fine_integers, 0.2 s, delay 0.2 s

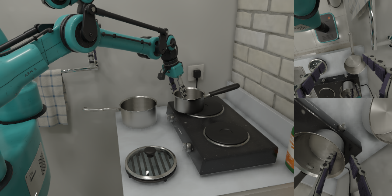R 663 332 124, 25 7 -97, -42 91 -4, 42. L 300 310 315, 0 0 -100, 0 100 0, 116. Camera 370 -642 550, 13 91 -39, 98 -17 -6
66298,33233,12448,-6306,28077,250,4239,29964,31006,31489,-4,-31400,11,11600

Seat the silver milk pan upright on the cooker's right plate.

66281,33260,12472,-6306,28075,242,0,29980,31014,31485,-4,-31409,-3,11600
